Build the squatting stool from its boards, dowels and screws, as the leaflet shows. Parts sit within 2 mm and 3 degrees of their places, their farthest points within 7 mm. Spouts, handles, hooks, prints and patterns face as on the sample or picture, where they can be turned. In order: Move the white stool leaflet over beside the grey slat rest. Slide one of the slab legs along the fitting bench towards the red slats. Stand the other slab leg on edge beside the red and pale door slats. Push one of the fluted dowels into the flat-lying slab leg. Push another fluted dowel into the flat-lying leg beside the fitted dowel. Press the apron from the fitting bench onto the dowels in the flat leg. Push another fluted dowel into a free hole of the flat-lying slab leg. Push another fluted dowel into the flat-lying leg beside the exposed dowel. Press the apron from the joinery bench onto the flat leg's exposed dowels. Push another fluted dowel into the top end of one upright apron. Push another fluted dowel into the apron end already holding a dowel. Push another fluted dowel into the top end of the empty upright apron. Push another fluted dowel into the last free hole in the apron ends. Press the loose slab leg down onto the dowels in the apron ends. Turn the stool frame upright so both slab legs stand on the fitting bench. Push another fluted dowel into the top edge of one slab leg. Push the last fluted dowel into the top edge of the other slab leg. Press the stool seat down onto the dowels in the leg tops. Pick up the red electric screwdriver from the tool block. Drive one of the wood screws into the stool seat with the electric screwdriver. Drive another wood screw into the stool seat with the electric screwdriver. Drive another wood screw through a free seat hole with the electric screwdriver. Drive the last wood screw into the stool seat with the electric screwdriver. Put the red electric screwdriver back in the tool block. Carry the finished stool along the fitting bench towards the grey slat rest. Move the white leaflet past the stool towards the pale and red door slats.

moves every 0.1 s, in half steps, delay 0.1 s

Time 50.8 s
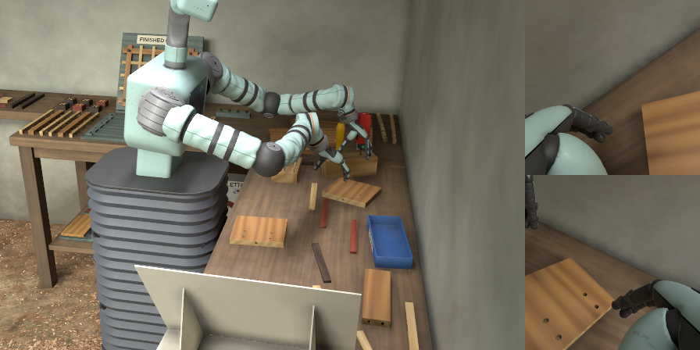C524 R560695690495593537594517470081t513489603i518588604m503590605e504650613 L584694727474596490403474499080t513510603i518411604m503410605e510663773

R545542470498510506500 L551540465508504509500
R530528478499508504500 L537528476506504505500
R517514486499506502500 L520514486
R507504492 L507504492501502498500
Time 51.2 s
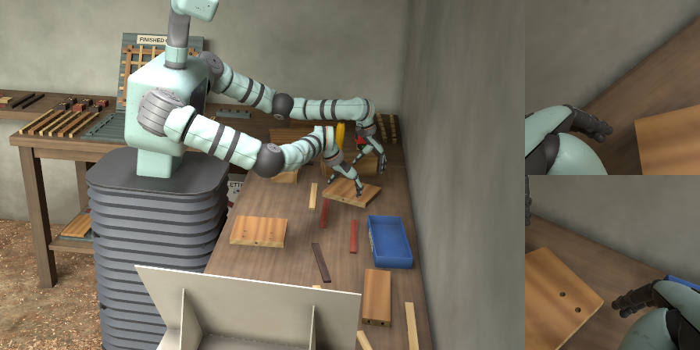C524 R569704684493593537591521463081t513489603i518588604m503590605e504652617 L594702721467594495406467501080t513510603i518411604m503410605e519659757

hold
hold
R499508502 L495506496
R499520504 L494520495
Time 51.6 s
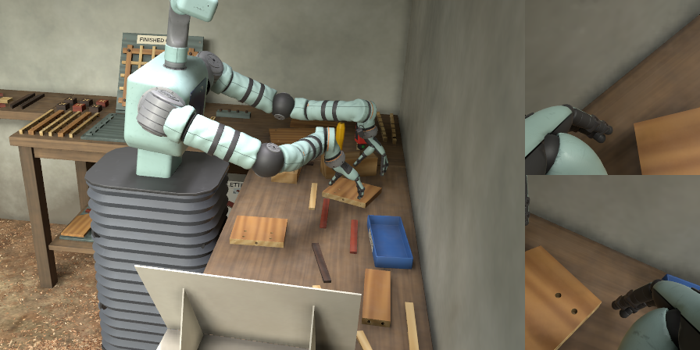C524 R570705684494593536590521463081t513489603i518588604m503590605e504652618 L595703720468595496405468502080t513510603i518411604m503410605e520658755

R500534506 L492534493
R503542508 L491542492501498498500
R504534511 L491534489
R503520508 L489520488
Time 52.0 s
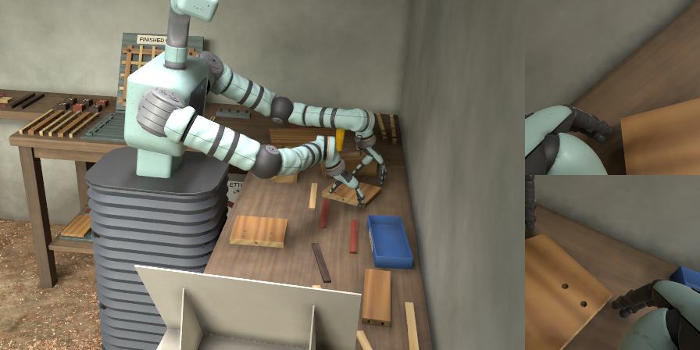C524 R571713686493593536590521463081t513489603i518588604m503590605e503655622 L594711719468595496405468501080t513510603i518411604m503410605e519661754

R503508508 L489508488
R503500508 L489500488
R500498506
hold
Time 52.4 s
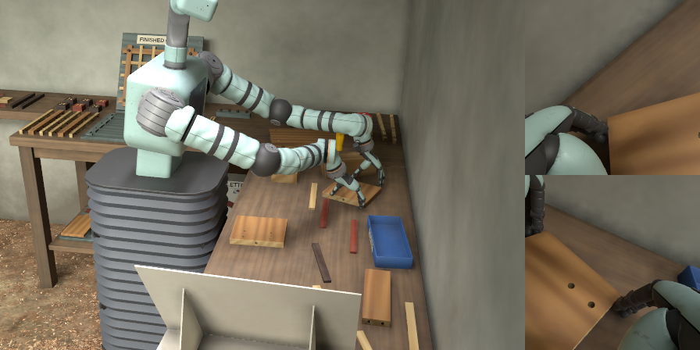C524 R572715687494593536590520462081t513489603i516588604m503589605e502656627 L592714717468595496405468500080t513510603i516409604m503410605e518663753

L498496496i502502501
Ri502501500 Li503502501
R499496502 L497494497
R499486502503496500500i503502499 L495484496499502502500i503503501
R500470500503494500500e509484489 L495468493497500503500
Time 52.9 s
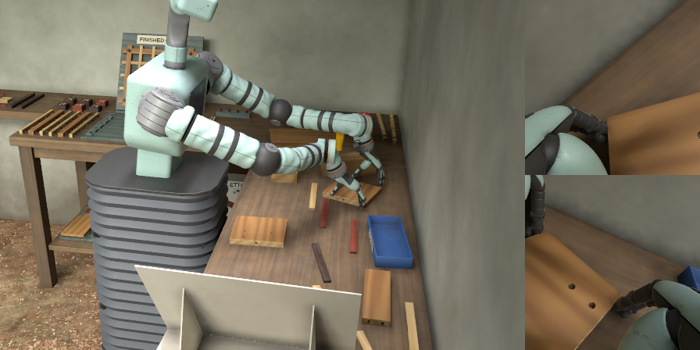C524 R572715688494593536590520462081t513489603i516588604m503589605e502656627 L592713717468595496405468500080t513511603i516409603m503410605e518663753

R502450494501490498500 L492448491499496502500i503504502
R502436486500486500500i505503499 L489436488500490500500i504505502
R503426476502480501500i505505499 L483426480498484499500
R505422467503474500500i506506498 L479420476498478499500i504507503
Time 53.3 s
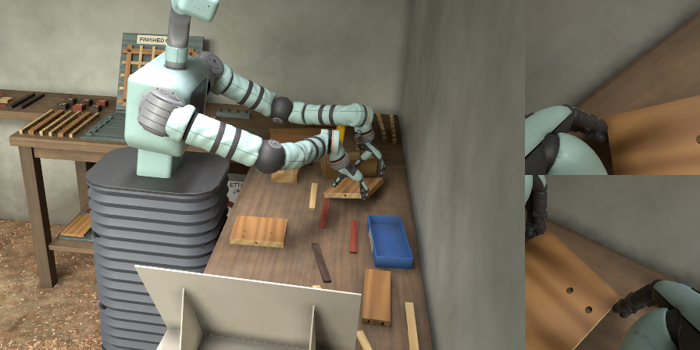C524 R573705685491593535593520469081t513489603i515586605m503590605e504652622 L591703715468594494406467494080t513511603i517408603m503410605e519662754

R505420467501472498500 L474420475499476502500
R497422473500474500500i507504499 L467424480499480502500i504508503
R470436492500482500500i507503499 L453438493499488502500
R445452511501490498500e499482467 L438452507500496500500i505508503
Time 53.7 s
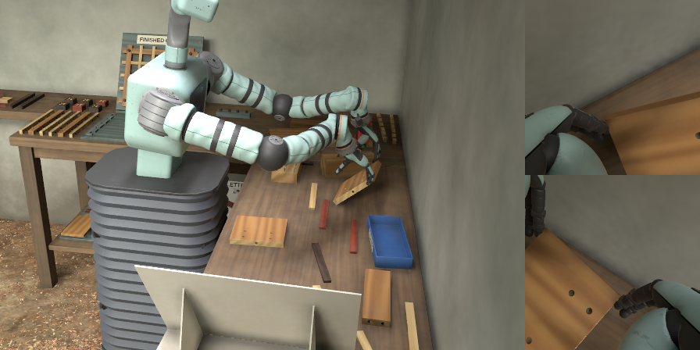C524 R573689678485593533597520485081t513489603i516591603m503590605e506645613 L586687712470595488408468478080t513511603i517410604m503410605e520659755

R436470521499496492500i507500500 L432468515497502495500
R438482523496496486500i507500500 L434482514494502489500
R446494519496496483500 L445494511492502482500
R456502517494496479500i508501500 L457500507491504479500
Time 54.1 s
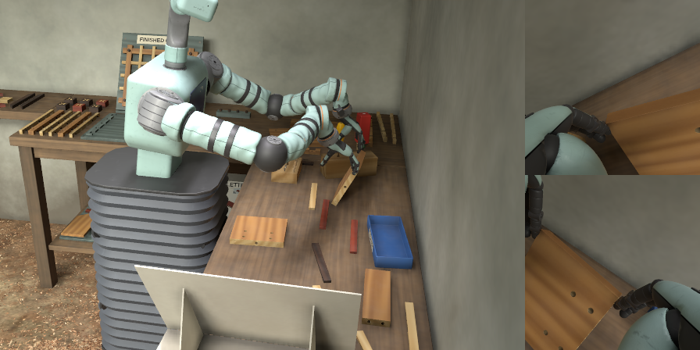C524 R561684682493595531598512486081t513489603i516590604m503590605e505643606 L573682715477596485406474476080t513511603i517411604m503410605e514663765

R461504514494496479500 L461502506493504481500i505506502
R467506511496496483500i507500500 L465502504493504483500
R472506510496496486500 L470502501493504486500i505506502
R476504509496496489500i506496502 L477502499495504490500
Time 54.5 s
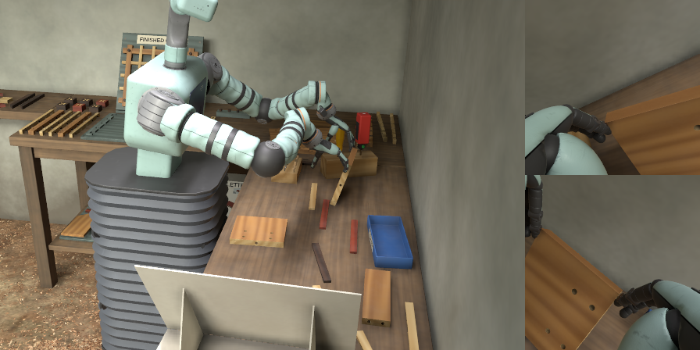C524 R555686684507596527599497486081t513489603i518593603m503590605e504646604 L566684718492598481403487478080t513511603i517411604m503410605e505669773

Ri506495502 L486500495497504495500
Ri505494502
R495500503i505495502 L497498492i506506502
Ri505496501
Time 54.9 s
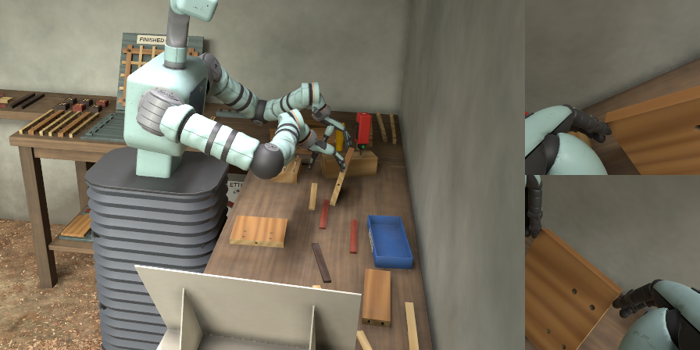C524 R553686684511596526599492486081t513489603i518589604m503590605e503648604 L564684718496598479403491478080t513511603i517411604m503410605e502671776

hold
R493498505498496499500 L491498492498504499500
R488500505500496494500 L486498495497504495500
R479502509498496490500i505500501 L479500497496504489500
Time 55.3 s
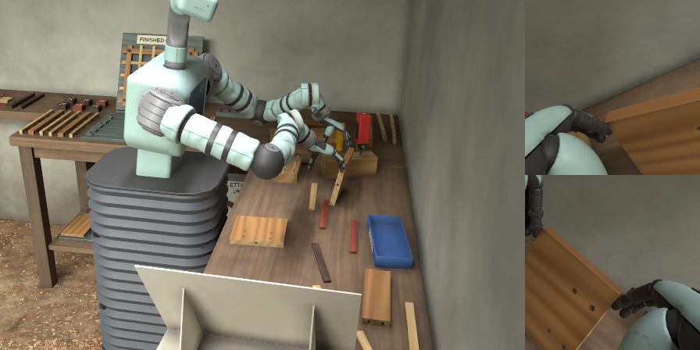C524 R553687684512596525599491486081t513490603i518587604m503590605e503648604 L564684719497598479403492478080t513511603i518412604m503410605e501672776

R475504510495496485500 L473504498495504485500i505505502
R472506510495496482500i505500500 L472506499493504483500
R472508510496498483500 L470506501495504482500
R476506509496498486500i506501500e498510509 L473506500495504485500i505505502
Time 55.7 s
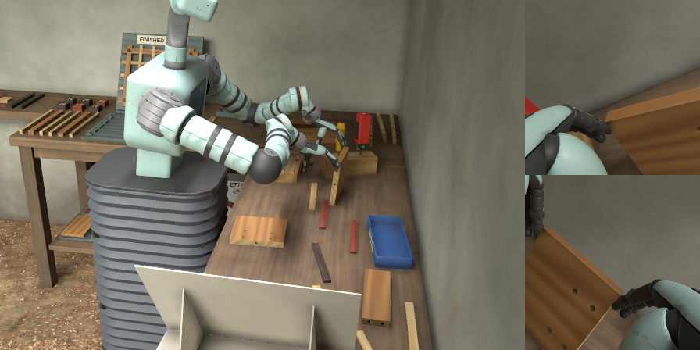C524 R548688686524595522597479487081t513489603i518588604m503590605e502651605 L559686720508597475403503478080t513511603i518411604m503410605e494676779

R481506507496496489500 L480504499496504489500
R488504505495496493500 L487500497498504493500
L492498493
hold
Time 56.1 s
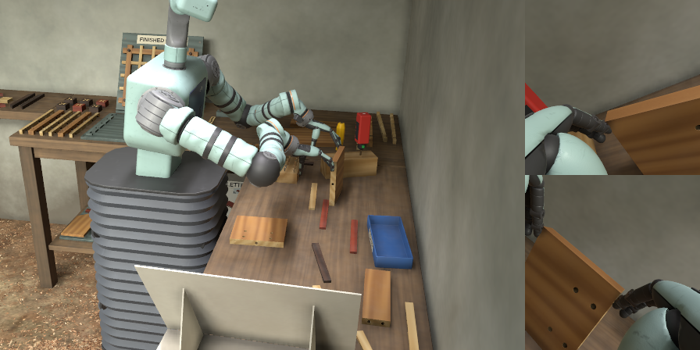C524 R546690687531593519595471487081t513489603i518590604m503590605e501654606 L557687721515595473403509478080t513511603i518410604m503410605e487678783

hold
R496496502502496501500 L497498495i504506502
R497494500 L498498496
R497494497 L500496497i504506502
R495496496i505499500 L500496500
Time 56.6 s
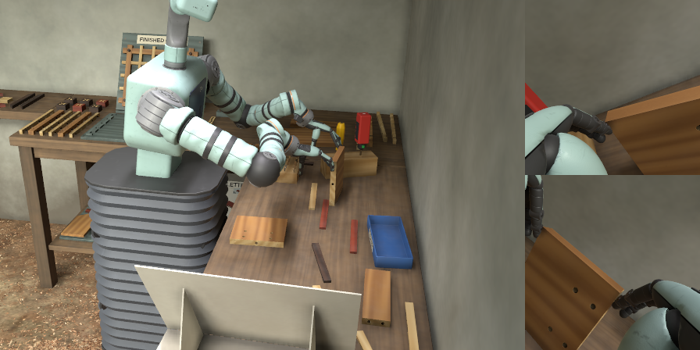C524 R546689686530593520595472488081t513489603i519589604m503590605e501654606 L557687721515595473403509478080t513511603i518412605m503410605e487678783

R494496495 L500496503
R495496493i503500500 L500498503
R494496489 L500498506i502500500
R493496486i500500499 L501496508
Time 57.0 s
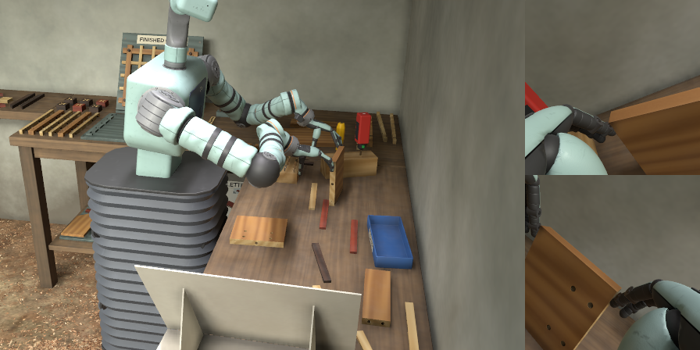C524 R545689685530593520595472488081t513489603i522589604m503590605e501654605 L558687722515595473403509479080t513511603i521416606m503410605e487677784

R493496483i497500500 L502496513i500497499
R493498483i496501500 L504496514i497495498
R494498489 L501496508
Ri498500500 Li497495498
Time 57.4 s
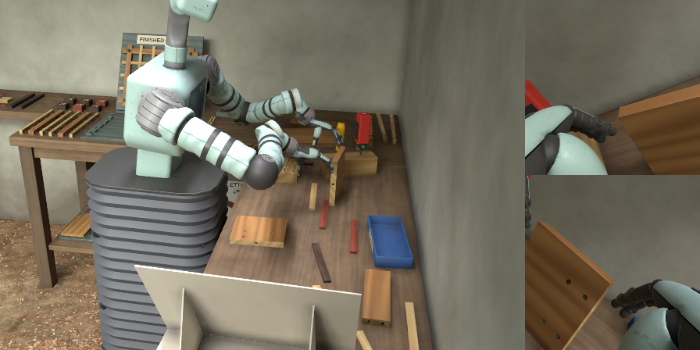C524 R544689682530593520595472489081t513489603i519590604m503590605e500654601 L558687725515595473403509479080t513511603i520415606m503410605e486676786

hold
hold
R492494488 L486496501
R483490474e494492473 L472494505
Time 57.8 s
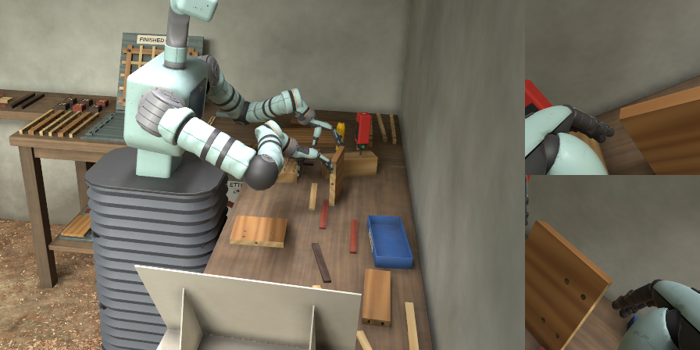C524 R544689682530593520595472489081t513489603i518589604m503590605e500654601 L558687725515595473403509479080t513511603i518414605m503410605e485676786

R470484458e488488455 L455490509
R462480446 L443488511
R467484453 L450488509
R479488469 L465492507
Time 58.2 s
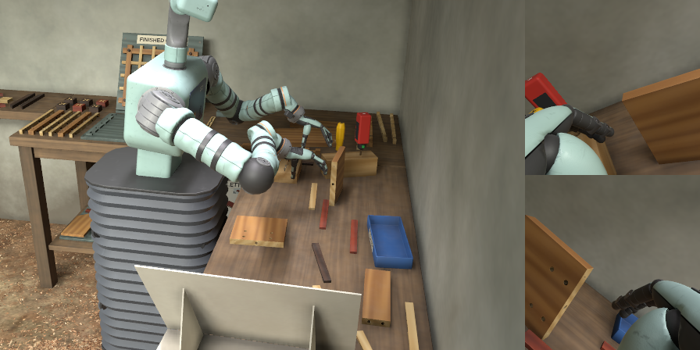C524 R538686672530593520595472489081t513489603i518588604m503590605e497652592 L548685728515595473403510479080t513511603i518414605m503410605e480676790

R490494484 L485496502
hold
hold
L497496500
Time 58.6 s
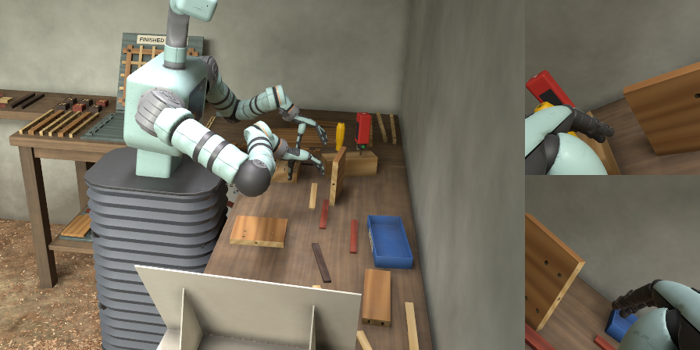C524 R536686669530593520595472489081t513489603i518588604m503590605e495652588 L545685728515595473403509479080t513511603i518414605m503410605e477676792

hold
B500495501
R498496499 B499481502
B498466503
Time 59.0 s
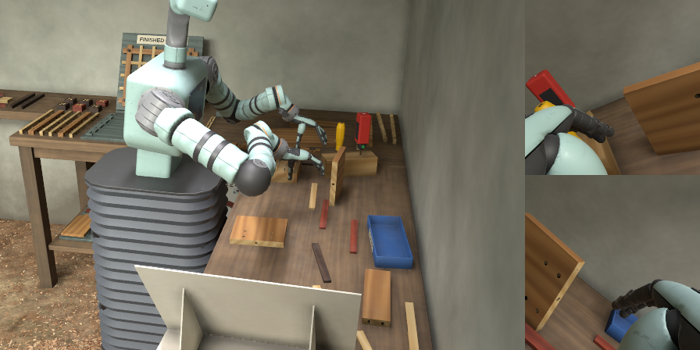C524 R536686669530593520595472489081t513489603i518588604m503590605e495652588 L545685728515595472403509479080t513511603i518414605m503410605e476676791

B498458503
B498458503
B498466503
L501502511 B499482502
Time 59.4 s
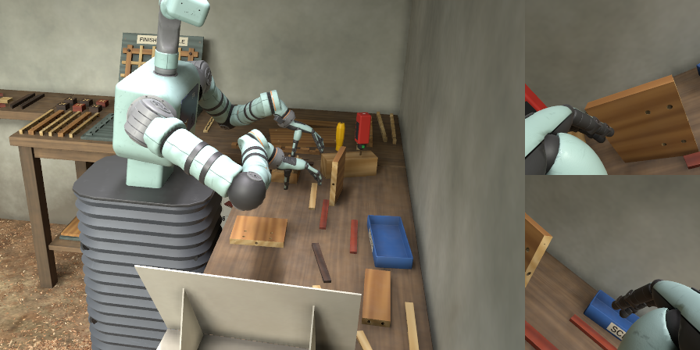C524 R532686650530593521595472490081t513489603i518588604m503590605e492652571 L540684709515595474403510478080t513511603i518414605m503410605e472676775

hold
hold
hold
hold
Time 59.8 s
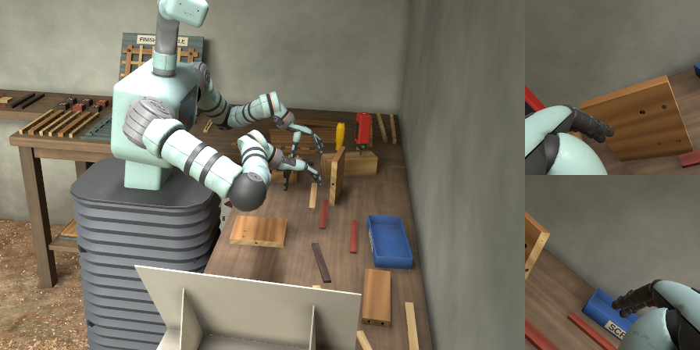C524 R532686651529593520596472490081t513489603i518588604m503590605e492652568 L540686710515595473403509478080t513511603i518414605m503410605e470676771

L495492488501500498500
hold
hold
hold
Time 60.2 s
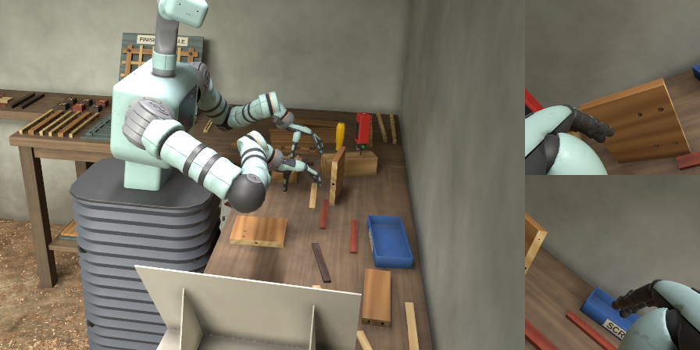C524 R531686649530593521595472490081t513489603i518588604m503590605e491652568 L540685708516595473403510478080t513511603i518414605m503410605e470676771

hold
L497498503501504498500t500499500i500499500m500501500
L496498507503510500500t500494501i500505500m500507500
L496500517504518498500t500488501i500510500m500512500
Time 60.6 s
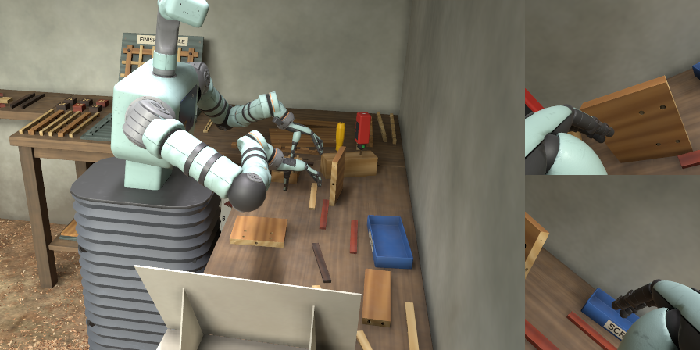C524 R532686649529593520596472490081t513489603i518588604m503590605e491652568 L540685709515595473403510480080t513510603i518414605m503411605e470676772

L495504530507526498500t500485501i500510500m500511500
L494506537507532498500t499487500i500510499m500511499
L496506539507534498500t499488500i500511500m500512500
L496506539508534497500t500487500i500511500m500512500
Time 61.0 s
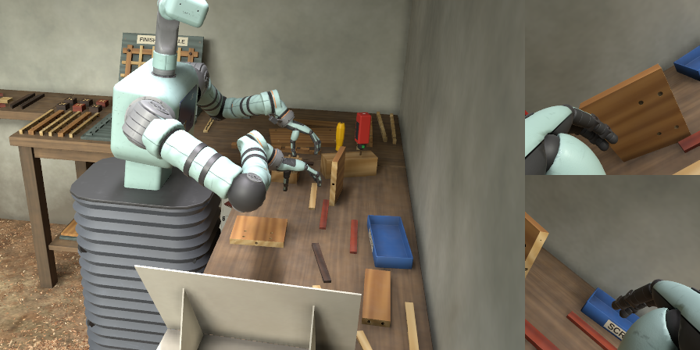C524 R531686649529593521595472490081t513489603i518588604m503590605e491652568 L539687716511596475401511502055t513494605i517428605m503425605e463669779

L496506539508536497500t500487500i500512500m500512500
L496506539507536498500t500489500i500512500m500512500
L496506539510536498500t500491500i500506500m500511500e482466521
L494506537510536498500t500497500i500505500m500505500
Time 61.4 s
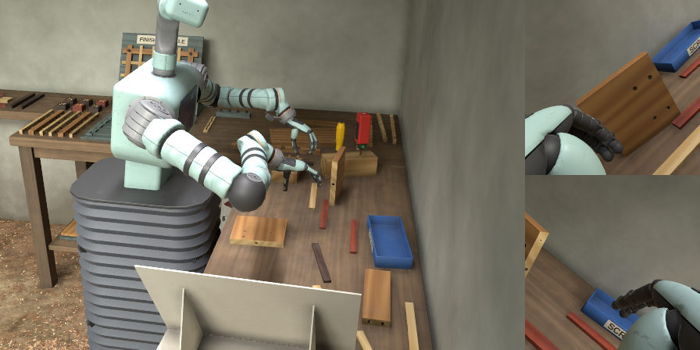C524 R531686649529593521595472490081t513489603i518588604m503590605e491652568 L538689725506597479405512529027t512480605i517442606m503440605e457660787

L494506537508534497500t500497500m500504500
L494506540508534497500t501487496i500511497m500504498
L493506539510536498500t500499500i500501500m500502500
L494506537510536498500t501489497i500508498m500504499e502490504
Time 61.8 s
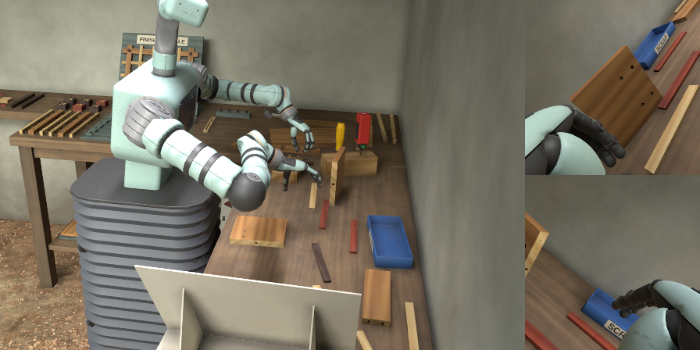C524 R531686649529593521595472490081t513489603i518588604m503590605e491652568 L537691735503599484417512554011t513472603i517449604m504446604e453653790

L494508537510536498500t500505501i500496501m500499501e506500500
L494506537510536498500t500504501
L494506537510536498500
L493508539510536498500
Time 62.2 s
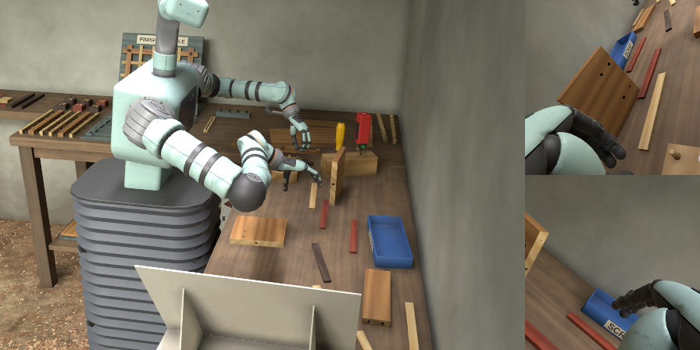C524 R532686649529593520595472490081t513489603i518588604m503590605e491652568 L536693743501599490435508576015t513474604i517447605m504446605e454651791

L494506537510534498500
L495504536508532499500
L494504532507530498500
L494502522507522498500
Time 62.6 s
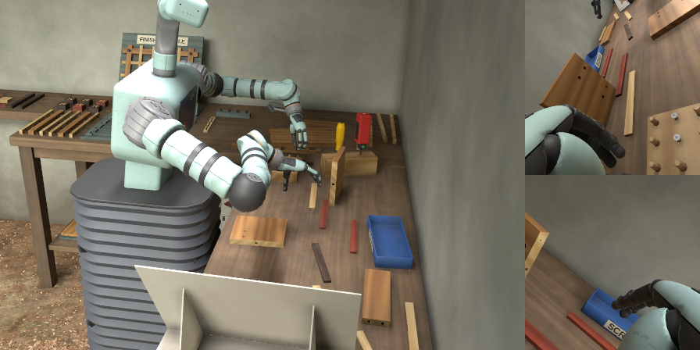C524 R531686649529593520595472490081t513489603i518588604m503590605e491652568 L535695752500600496457504590017t513475604i517446605m504446605e456651791

L497500513506512500500
hold
L497498500500502500500
hold
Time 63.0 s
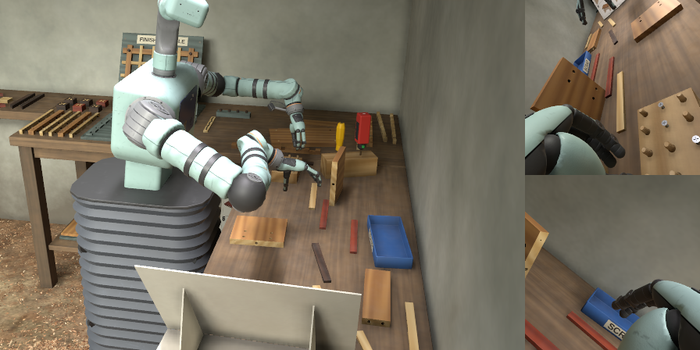C524 R531686649529593520595472490081t513489603i518588604m503590605e491652568 L535696755501600498465502594017t513475604i517446605m504446605e458650791

hold
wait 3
L498496496
hold
L498496499
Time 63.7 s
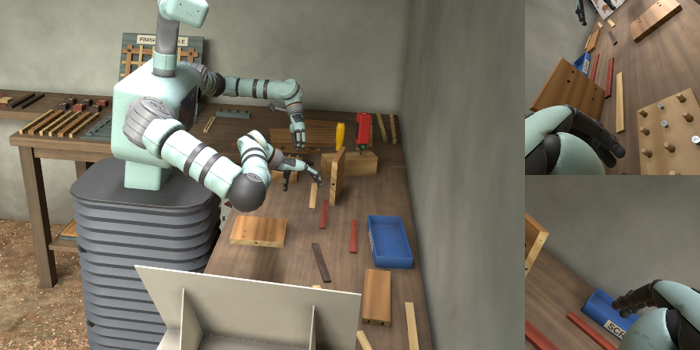C524 R531686649529593520595472490081t513489603i518588604m503590605e491652568 L535696755501600498465502594017t513475604i517446605m504446605e458651791

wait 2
L497508497
L497522497
L497536497
L497546497503500500500
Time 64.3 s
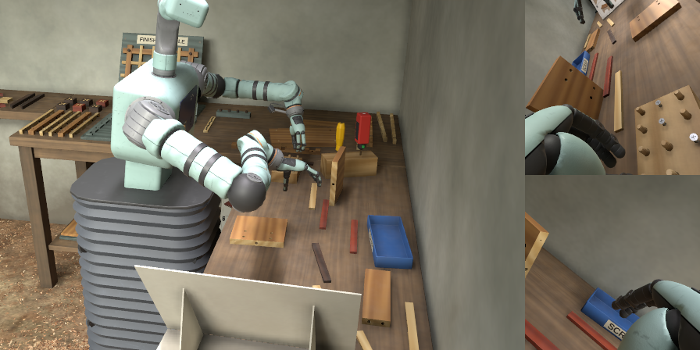C524 R531686649529593520595472490081t513489603i518588604m503590605e491652568 L535699755501600498465502594017t513475604i517446605m504446605e458652790

L497540497
L497524497
L497510497
hold
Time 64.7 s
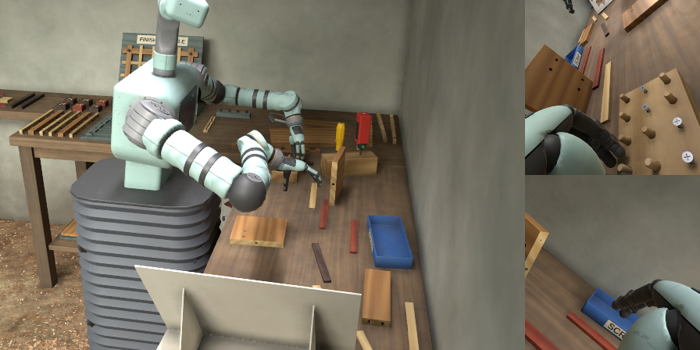C524 R532686649529593520596472490081t513489603i518588604m503590605e491652568 L535708754500600499465501594017t513475604i517446605m504446605e458657788

hold
Lt500497500i500502500m500503500
Lt500495500i500504500m500505500
Lt500495500i500504500m500505500
Lt500495500i500504500m500505500
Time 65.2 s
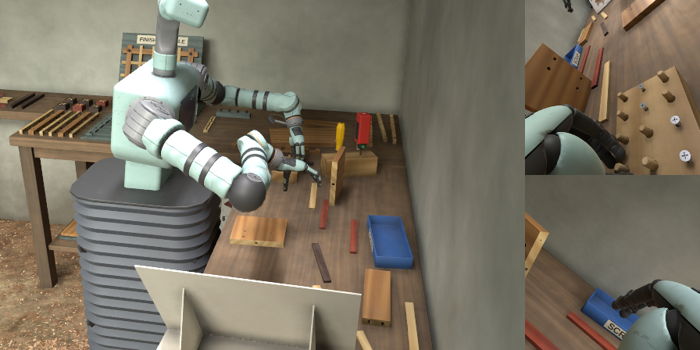C524 R531686649529593520595472490081t513489603i518588604m503590605e491652568 L535708754501600499465501594013t513473604i517448605m504448605e458658788

Lt500496500i500504500m500505500
Lt500496500i500505500m500505500
Lt500496500i500505500m500505500
Lt499500500i500505500m500501500
